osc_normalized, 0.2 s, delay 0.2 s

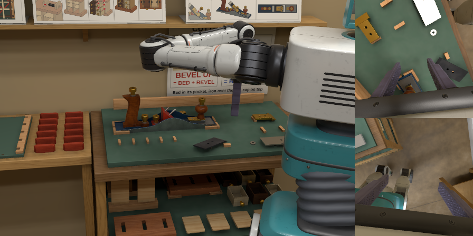R 269 -200 302, 0 0 -100, 0 -100 0, 128. L 362 308 109, 0 0 -100, -99 -12 0, 68. Base. Camera -977 162 682, 88 23 -42, 27 -96 4

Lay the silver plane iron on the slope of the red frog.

[0.000, 0.000, 0.000, 0.000, 0.000, 0.000, -1.00, -0.044, -0.267, -0.048, -0.006, 0.001, 0.150, -0.06, 0.000, 0.000, 0.000]
